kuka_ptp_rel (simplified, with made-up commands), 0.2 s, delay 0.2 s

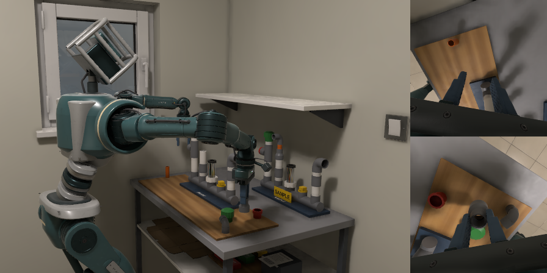R joints 104 69 -120 101 -88 72 87, 435 -382 112, 1 0 -100, -84 -55 -1, 27. L joints 99 32 -104 59 -79 86 -102, 599 262 202, 0 1 -100, 79 -61 0, 43. Torso joints 374. Base. Camera -489 -1365 568, 59 79 -17, 80 -60 1

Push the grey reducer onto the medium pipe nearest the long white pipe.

R: PTP_REL {A1 1.98, A2 -4.41, A3 3.03, A4 2.07, A5 3.15, A6 3.25, A7 5.64}
R: GRIP(0.3)
